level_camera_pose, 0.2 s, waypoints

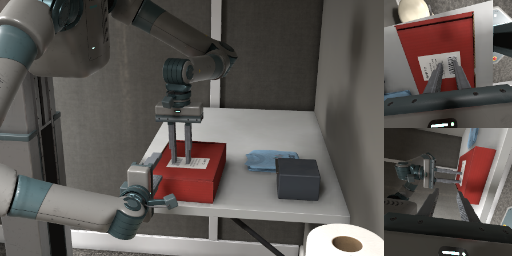R -91 509 1150, 19 0 98, 0 100 0, 50. L -32 558 1325, 3 100 -1, -98 3 19, 30. Base. Camera 634, 0 33 94, 100 0 0
R477627538519500598500600500050 L492640581503600499402503519030 B500500500

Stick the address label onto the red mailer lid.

R478627538519500598499600500090 L492641581502600500402502519030
